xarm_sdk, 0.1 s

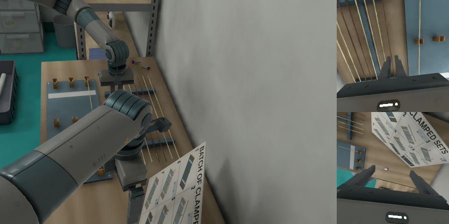R 396 -494 302, 0 0 -100, 0 -100 0, 128. L 551 52 59, -1 0 -100, -99 13 1, 15. Base. Camera 271 -829 917, 38 62 -69, 90 -41 14
right.set_servo_cartesian([396.5, -494.0, 302.3, -179.9, 0.2, 0.0])
right.set_gripper_position(850)
left.set_servo_cartesian([551.3, 52.2, 58.5, 179.6, 0.0, -97.5])
left.set_gripper_position(103)
base.move(0.0, 0.0, 0.0)

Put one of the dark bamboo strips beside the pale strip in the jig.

right.set_servo_cartesian([395.9, -493.7, 302.7, -179.9, 0.1, 0.0])
left.set_servo_cartesian([556.9, 51.8, 53.4, 180.1, -0.1, -97.5])
base.move(0.0, -0.1, 0.0)
